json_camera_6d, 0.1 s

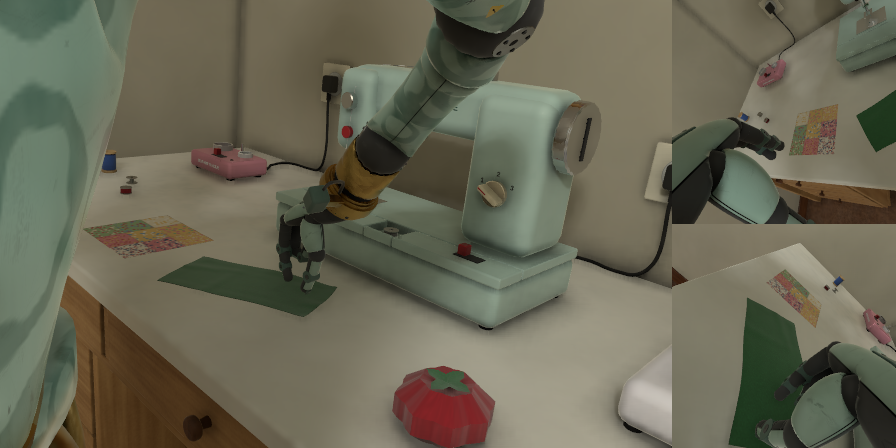R -45 63 714, -14 95 27, -61 -29 73, 13, tips 13 21 104, 13 57 105, 5 37 62. L -286 -124 615, -9 95 31, -3 30 -95, 81, tips 13 10 103, 18 -89 104, 3 -89 105. Camera 319, 8 -95 -31
{"right": {"position": [-0.045, 0.063, 0.714], "rotation": [-0.779, 0.062, -0.624, -0.612, -0.292, 0.735], "gripper": 0.013, "thumb": [0.013, 0.021, 0.104], "index": [0.013, 0.057, 0.105], "middle": [0.005, 0.037, 0.062]}, "left": {"position": [-0.286, -0.124, 0.615], "rotation": [0.996, 0.091, 0.000, -0.028, 0.304, -0.952], "gripper": 0.081, "thumb": [0.013, 0.010, 0.103], "index": [0.018, -0.089, 0.104], "middle": [0.003, -0.089, 0.105]}}

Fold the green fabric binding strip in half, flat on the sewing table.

{"right": {"position": [-0.046, 0.066, 0.714], "rotation": [-0.779, 0.062, -0.623, -0.611, -0.293, 0.735], "gripper": 0.013, "thumb": [0.013, 0.021, 0.104], "index": [0.013, 0.057, 0.105], "middle": [0.005, 0.037, 0.063]}, "left": {"position": [-0.286, -0.124, 0.615], "rotation": [0.996, 0.090, 0.000, -0.028, 0.305, -0.952], "gripper": 0.081, "thumb": [0.013, 0.010, 0.103], "index": [0.018, -0.089, 0.104], "middle": [0.003, -0.089, 0.105]}}
